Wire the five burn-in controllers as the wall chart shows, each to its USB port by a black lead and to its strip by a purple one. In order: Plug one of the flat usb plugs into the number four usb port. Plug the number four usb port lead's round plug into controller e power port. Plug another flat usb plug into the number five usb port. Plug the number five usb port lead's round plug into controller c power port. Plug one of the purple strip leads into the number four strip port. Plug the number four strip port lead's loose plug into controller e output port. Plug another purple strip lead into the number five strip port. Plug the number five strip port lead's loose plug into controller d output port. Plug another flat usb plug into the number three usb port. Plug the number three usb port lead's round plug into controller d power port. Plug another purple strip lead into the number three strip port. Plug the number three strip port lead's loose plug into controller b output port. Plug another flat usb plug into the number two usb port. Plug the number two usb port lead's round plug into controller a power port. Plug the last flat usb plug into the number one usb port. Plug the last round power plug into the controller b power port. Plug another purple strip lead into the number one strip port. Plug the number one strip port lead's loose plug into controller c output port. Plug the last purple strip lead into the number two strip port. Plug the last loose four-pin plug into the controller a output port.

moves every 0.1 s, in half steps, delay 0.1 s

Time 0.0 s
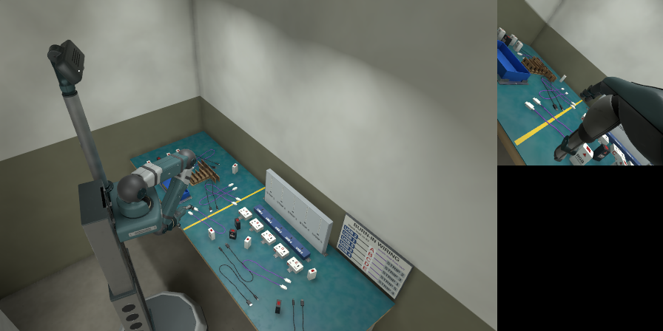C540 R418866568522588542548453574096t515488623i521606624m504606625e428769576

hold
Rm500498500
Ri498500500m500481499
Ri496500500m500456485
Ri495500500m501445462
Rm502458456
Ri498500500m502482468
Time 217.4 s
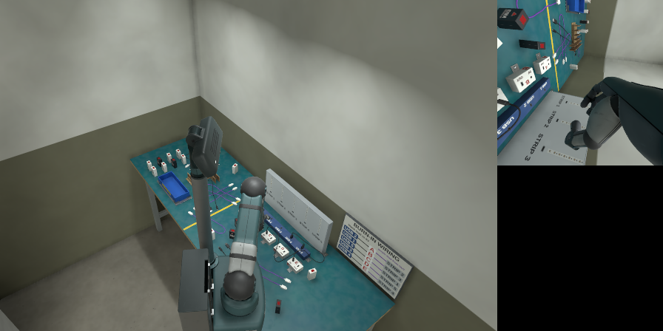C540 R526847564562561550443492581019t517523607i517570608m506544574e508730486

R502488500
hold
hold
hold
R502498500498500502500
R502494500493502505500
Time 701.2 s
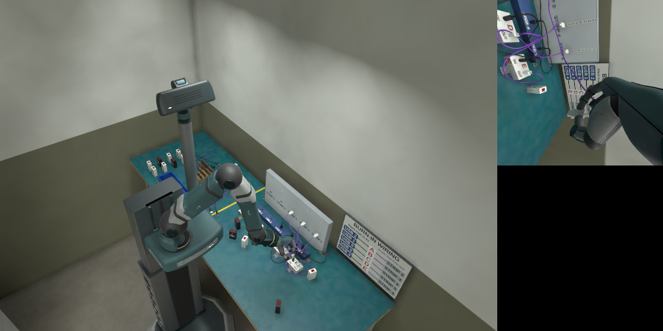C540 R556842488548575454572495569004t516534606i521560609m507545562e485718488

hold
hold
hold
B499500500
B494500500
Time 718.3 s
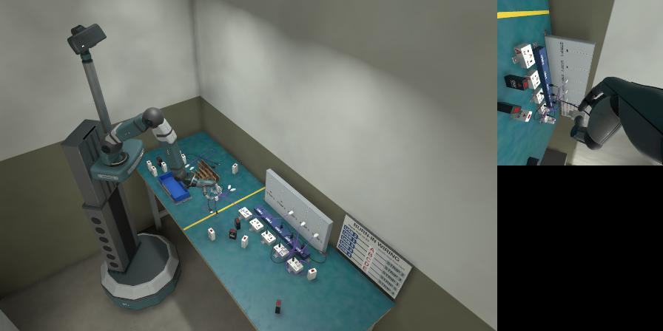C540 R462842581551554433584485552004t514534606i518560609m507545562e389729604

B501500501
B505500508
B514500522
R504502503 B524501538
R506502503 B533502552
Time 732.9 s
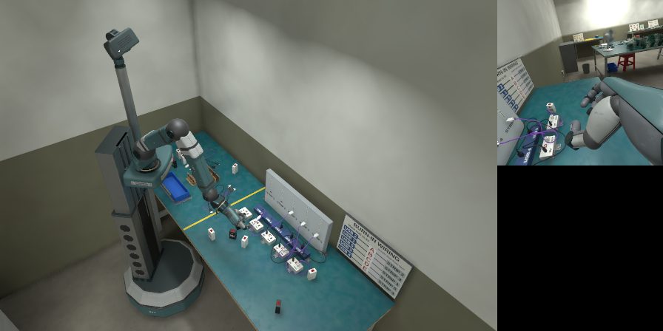C540 R504835533575564516521500402019t517523606i517571608m507543574e423724573

R509504506500498500500
R522508512500496500500
R541514521500492500500
R557518534500490502500
R574524545500486502500
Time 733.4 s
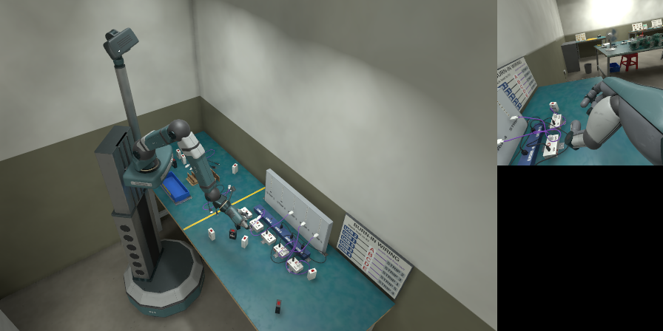C540 R510837537574564519525500403019t517523606i517571608m507543574e428728575

R582528554500484502500
R586528559500484500500
R585526563500484500500
R582526566500484500500
R578528570500484502500
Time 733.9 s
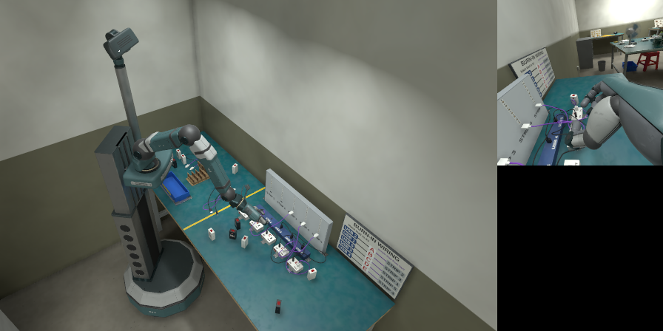C540 R532844551570566529539500408019t517523606i517571608m507543574e438739581

R577528574500484502500
R575526575500484500500
R572526577500484500500
R568526578500486500500
R557532570500486500500
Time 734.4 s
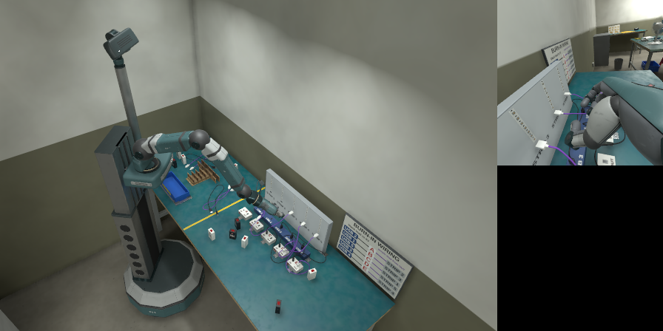C540 R551851571564567539551501414019t517523606i517571608m507543574e447752589

R545538558500490500500
R532548540500492500500
R518554525
R508554511
R501548504
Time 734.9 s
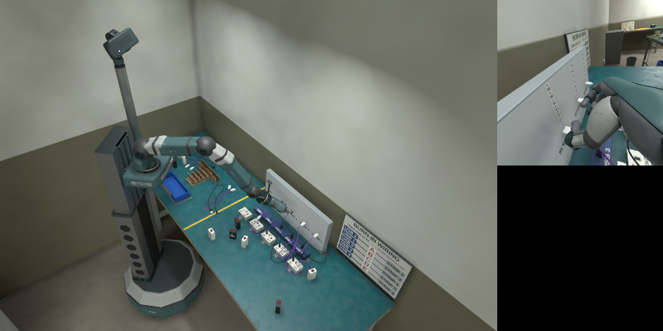C540 R560863583561567543557501418019t517523606i517571608m507543574e452767593

R500536500
R500524498
R498512498
hold
hold
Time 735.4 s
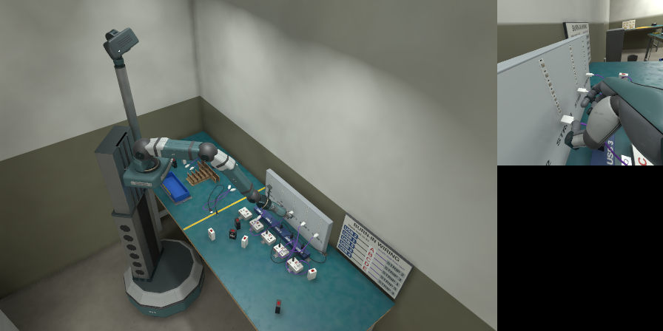C540 R561870583561567543557501418019t517523606i517571608m507543574e452772593

hold
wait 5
R504502501
R506506503500498500500
R509512508
R513514510500498500500
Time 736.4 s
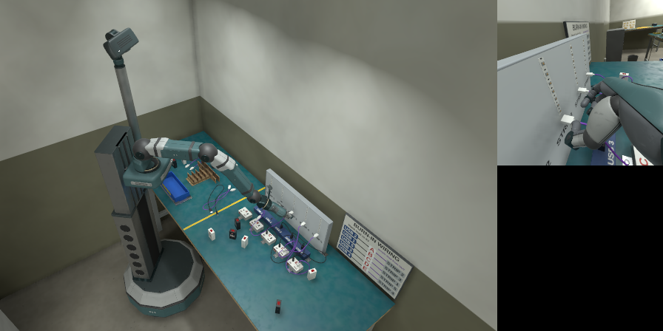C540 R562871583560567543558501418019t517523606i517571608m507543574e452774593

R514514511
R513516510500498500500
R513516508
R513516508500498500500
R511512508
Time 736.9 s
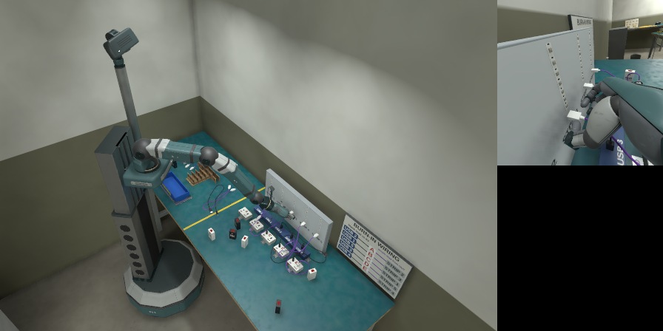C540 R565875586560567544559501419019t517523606i517571608m507543574e453781595

R507508505
R504504501
Rm499501501
hold
hold
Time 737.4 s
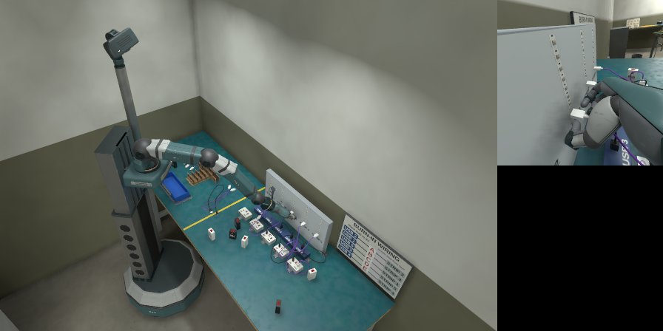C540 R566877587560567545559501420019t517523606i517571608m506544574e453783595

Rt501504501i501495500
hold
Rt500504500i500495500
Rt500503500i500495500
Ri501495500
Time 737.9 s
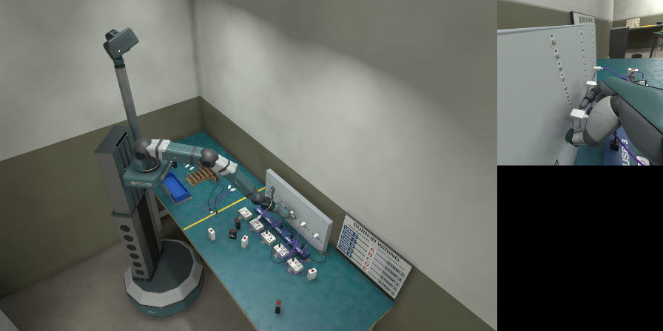C540 R566877587560567544559501420013t517527607i517566608m506544574e453783595

Rt500502500i501494500
Rt500503500i501494500
Rt500503500i500494500
Rt500503499i500499499
Rt500501499i500497498
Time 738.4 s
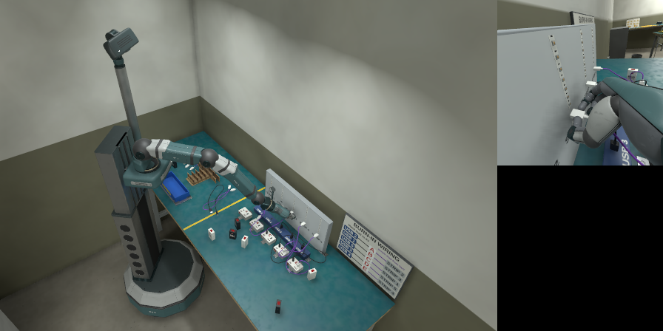C540 R566877587560567544559501420005t517531607i518559609m506544574e453783595

Rt502512494i503486492m501500498
Rt503522487i505478485m501500497
Rt503527483i506474480m500500497
Rt504527482m500500497
Ri506473479m500500497
Rm500500497
Rm500500497
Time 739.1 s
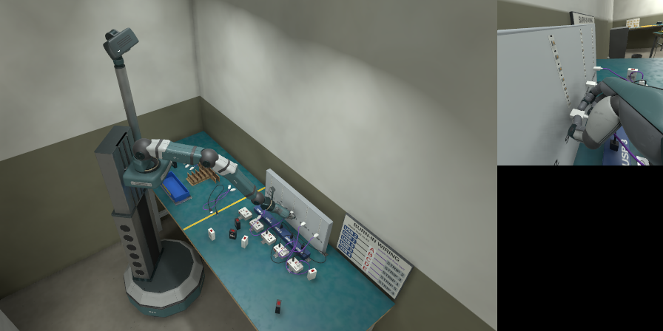C540 R566877587560567544559501420004t518533607i519559609m506544569e453783595

hold
Ri506473478m500500497
hold
Rm500500497
hold
hold
Rm500501499
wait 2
R500500500
R498500498
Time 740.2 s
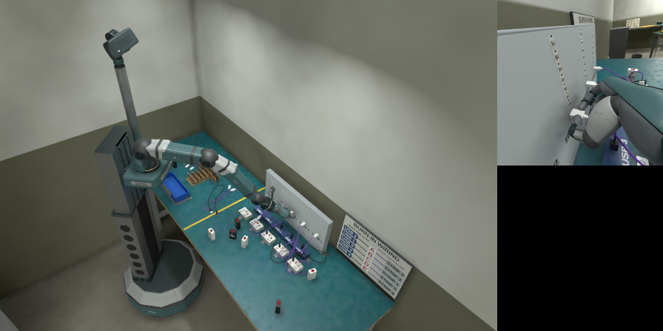C540 R566877587560567544559501420004t518533607i518559609m506545563e453783595

R495500495
R491500492
R487500490500502500500
R486500488
R484500485
